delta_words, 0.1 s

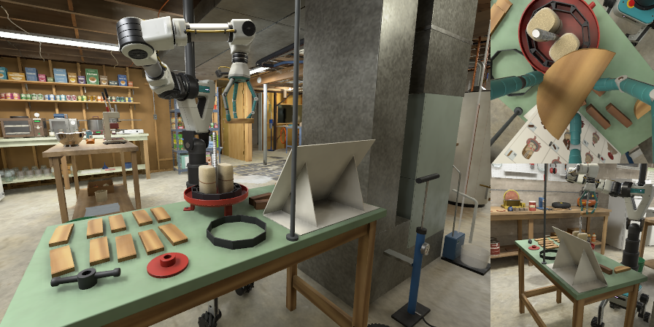R -28 -5 937, -5 100 -4, 66 6 75, 63, tips 0 -47 199, 27 20 198, -26 20 198. Base. Camera 342, 0 18 98, 100 1 0

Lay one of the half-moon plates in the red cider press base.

R left 59 down 6 near 53 ccw 1 close 14t500520497i496486498m505485497 B500500500
